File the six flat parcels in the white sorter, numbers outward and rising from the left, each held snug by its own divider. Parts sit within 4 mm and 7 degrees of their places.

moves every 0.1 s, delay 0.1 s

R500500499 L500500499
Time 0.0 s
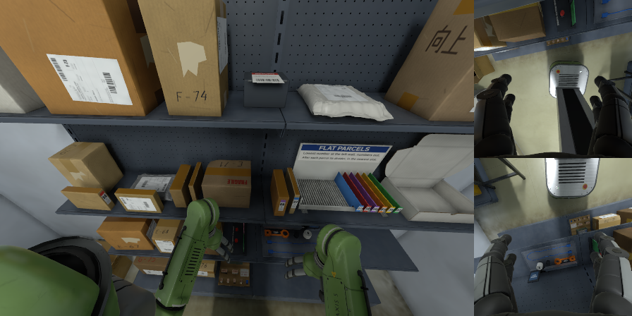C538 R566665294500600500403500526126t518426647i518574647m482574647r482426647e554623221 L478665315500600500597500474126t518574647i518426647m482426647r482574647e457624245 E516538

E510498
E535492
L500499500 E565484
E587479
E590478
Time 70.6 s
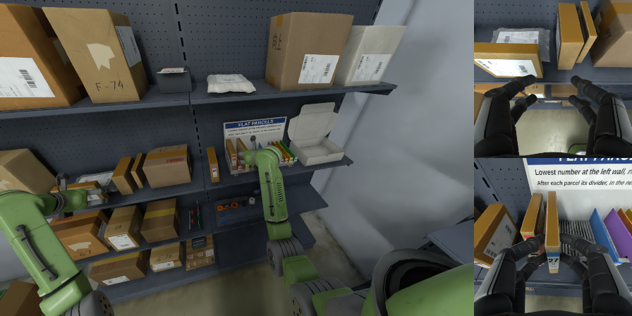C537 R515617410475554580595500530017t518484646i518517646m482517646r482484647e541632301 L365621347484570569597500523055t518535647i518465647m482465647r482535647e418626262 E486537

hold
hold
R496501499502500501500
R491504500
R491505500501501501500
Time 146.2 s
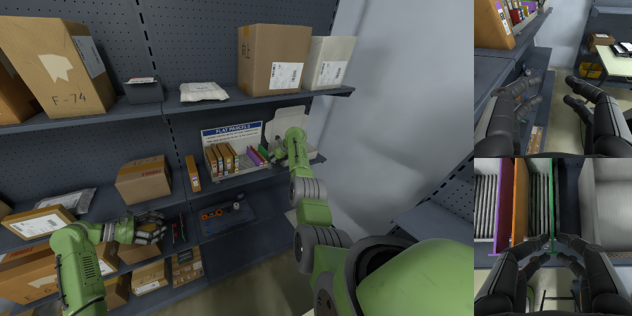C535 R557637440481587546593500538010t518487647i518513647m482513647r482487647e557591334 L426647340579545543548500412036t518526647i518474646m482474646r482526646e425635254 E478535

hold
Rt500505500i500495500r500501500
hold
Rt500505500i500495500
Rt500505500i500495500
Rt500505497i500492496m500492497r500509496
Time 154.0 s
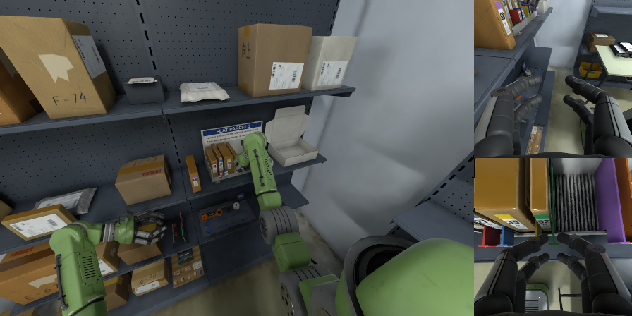C535 R510629413482587547593499537016t518484646i518516647m482516646r482484646e535608316 L427647340579544543548500412036t518526647i518474646m482474646r482526646e425634255 E478535

R491491479503500502500t500486500i500514500m500514500r500486500
R477493478507500503500t500483500i500517500m500517500r500483500
R465494476509500503500t500487500i500514500m500514500r500486500
R458494473511500504500r500491500e487524474 Le499498501
R455493471512499505500
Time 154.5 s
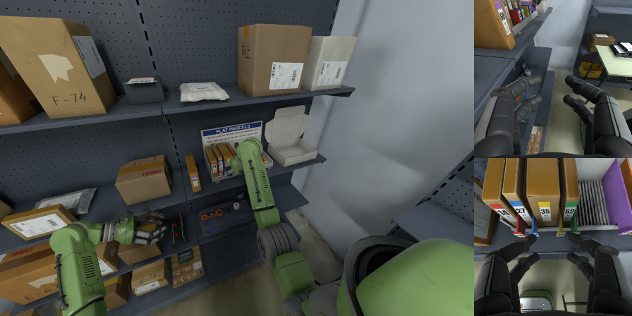C535 R494626401477577559593499537054t518465646i518535647m482535646r482465646e531617304 L427647340579545543548500412036t518526647i518474646m482474646r482526646e426634255 E478535

R454493470512499505500
R454492471512500505500
R453493472512500505500
R453494473512499505500
R455495476512499505500
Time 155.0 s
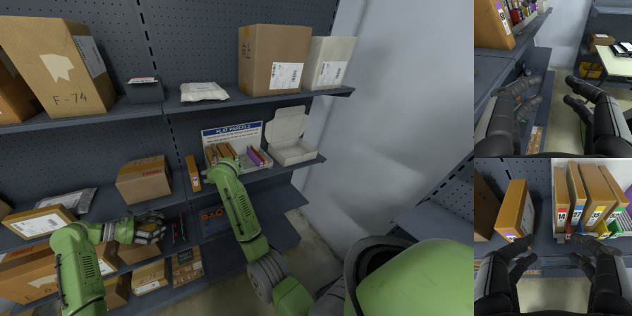C535 R471622388471561573593499538055t518465646i518535647m482536646r482464646e525627289 L427647340579545543548500412036t518526647i518474646m482474646r482526646e426634255 E478535

R460497479510500505500
R469498484508500503500
R480498490506499502500
R490498495
hold
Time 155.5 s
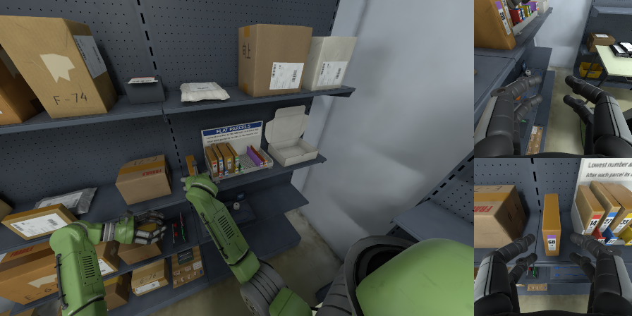C535 R456620381467550580592499538055t518465646i518535647m482536646r482464646e522630283 L427647340579544543548500412036t518526647i518474646m482474646r482526646e426634255 E478535

hold
R502500499
hold
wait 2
R502500500
hold
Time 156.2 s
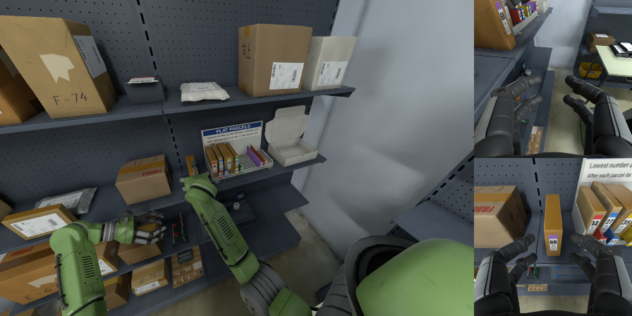C535 R456621381467550580592499538055t518465646i518535647m482536646r482464646e522630283 L427647340579544543548500412036t518526647i518474646m482474646r482526646e426634255 E478535

hold
hold
R498505508
R494510518500501501500
R491514525
R490516527
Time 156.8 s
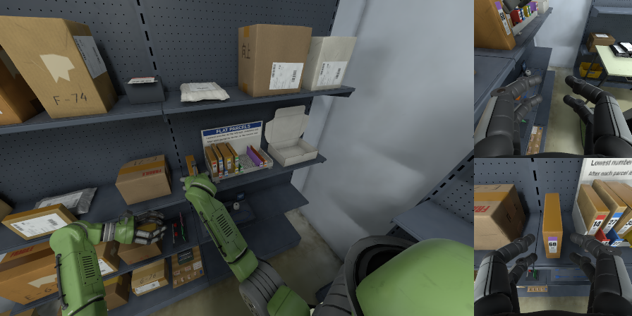C535 R453625388467550580593500538055t518465646i518535647m482536646r482464646e519630287 L427647340579545543548500412036t518526647i518474646m482474646r482526646e426634255 E478535

R492514523
R495509516
R498504508
hold
hold
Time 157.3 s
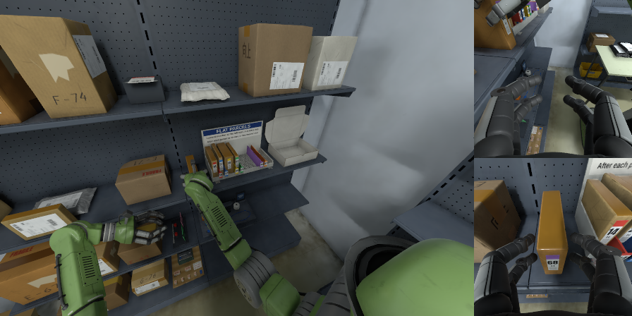C535 R450629396467550580593500538055t518465646i518535647m482536646r482464646e517628291 L427647340579544543548500412036t518526647i518474646m482474646r482526646e426634255 E478535

Rt500502500i500497500m500498500r500503500
Rt500504500i500495500m500495500r500505500
Rt500504500i500495500
Rt500504500i500495500m500495500r500505500
Rt500504500i500495500m500495500r500505500
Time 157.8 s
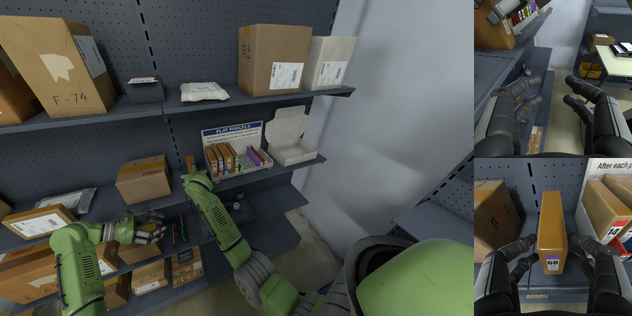C535 R450629396467550580593500538047t518468646i518531647m482532646r482469646e517628291 L427647340579544543548500412036t518526647i518474646m482474646r482526646e426634255 E478535

Rt500504500i500495500r500505500
Rt500504500i500495500m500496500r500505500
Rt500504500i500499500m500496500r500499500
Rt500502500i500495499m500496499r500504499
Rt500505499i500490497m500491498r500510498
Rt500508498i500486496m500488497r500514496
hold
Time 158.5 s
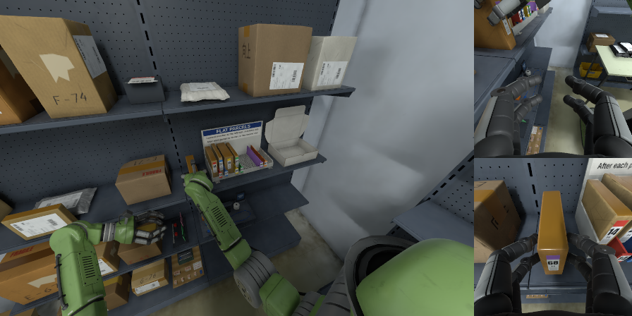C535 R450629396467550580593500538037t518473646i518526646m482526646r482474646e517628291 L427647340579544543548500412036t518526647i518474646m482474646r482526646e426634255 E478535

Ri500488497
Rr500512497
hold
R501497499
R503489499
R505479498501499501500
R510467497502498502500
R516458495502497503500
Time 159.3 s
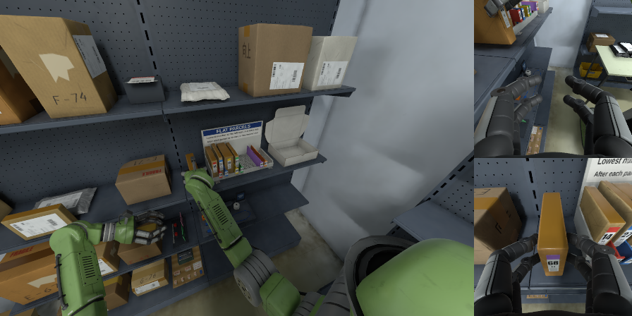C535 R453619395465548580592501539037t518473646i518526647m482526646r482474646e518627291 L427647340579544543548500412036t518526647i518474646m482474646r482526646e426634254 E478535

R520452495502497504500
R523452496503498504500e505492509 Le499498501
R527454500503498503500
R533458504503498502500
R539465508
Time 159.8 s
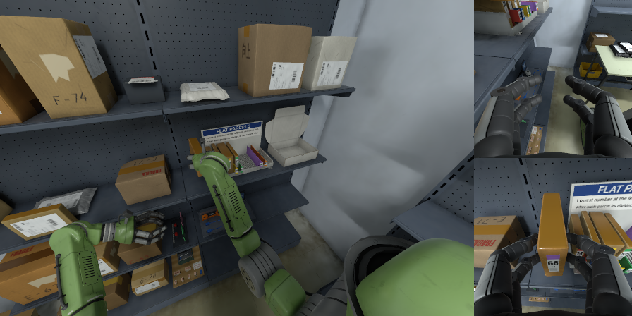C535 R467596395459543581590504544037t518473646i518526647m482526646r482474646e522622295 L427647340579544543548500412036t518526647i518474646m482474646r482526646e426633255 E478535

R543470511502500501500
R546476514502501500500
R548482516502502499500
R549489517502502498500
R549493518502502497500
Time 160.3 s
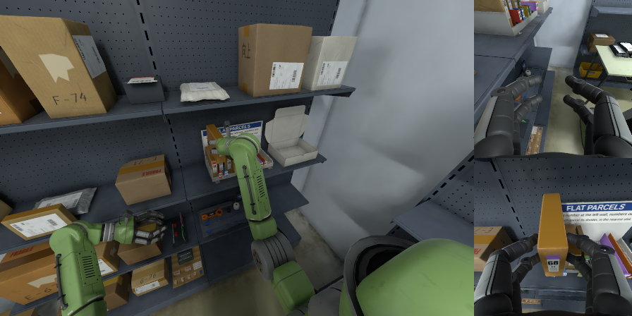C535 R492586404461541582591501542037t518473646i518526647m482526646r482474646e531617302 L427647340579544543548500412036t518526647i518474646m482474646r482526646e426633255 E478535

R548499519502502497500
R547504520502502496500
R546511521502502496500
R542515520501502497500
R535521517500502497500
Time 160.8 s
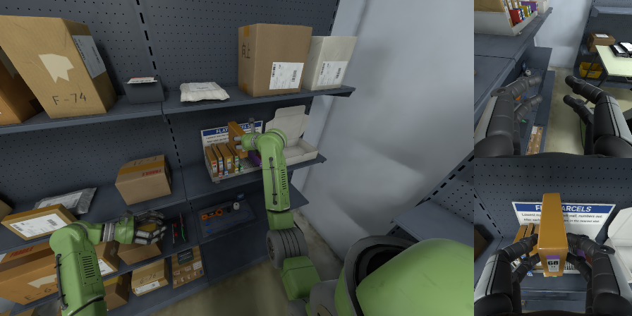C535 R516592416467543584592494539037t518473646i518526647m482526646r482474646e541617306 L426647340579545543548500412036t518526647i518474646m482474646r482526646e425633254 E478535

R527525514499501498500
R516530510498500500500
R507533506497499501500
R500537504496499501500e501505498 Le499504502
R496537503496498502500
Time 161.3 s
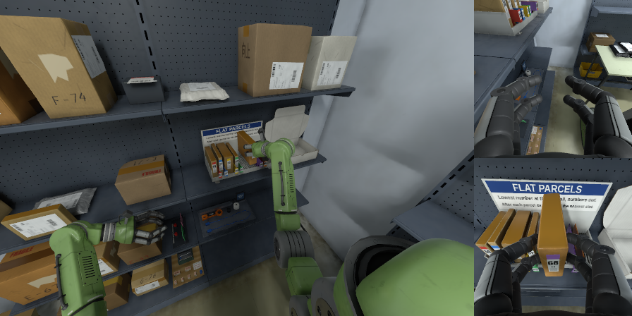C535 R521608421466547581591496540037t518473646i518526647m482526646r482474646e544620305 L426647340579545543548500412036t518526647i518474646m482474646r482526646e425634255 E478535

R495530501497498502500
R497519500498499502500
R499509499
hold
hold
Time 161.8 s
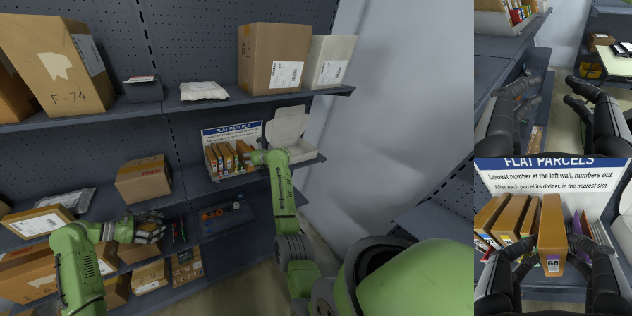C535 R520618422463550579591500542037t518473646i518526647m482526646r482474646e544622304 L427646340579545543548500412036t518526647i518474646m482474646r482526646e425634255 E478535

R500499498
R499499498
R495500498501500500500
R491502498
R491504499
R493504500500500500500
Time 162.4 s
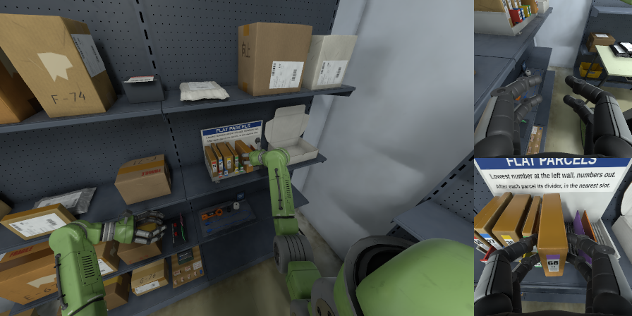C535 R517619422464550579591500542037t518473646i518526647m482526646r482474646e543623303 L427646340579545543548500412036t518526647i518474646m482474646r482526646e425634255 E478535

R496505502498500499500
R499506502496500498500t500506498i500491498m500492498r500509498
R500503501t500502499i500497499m500497499r500503499
Rt500499500i500501500m500501500r500499500
Rt500498500i500501500m500501500r500499500
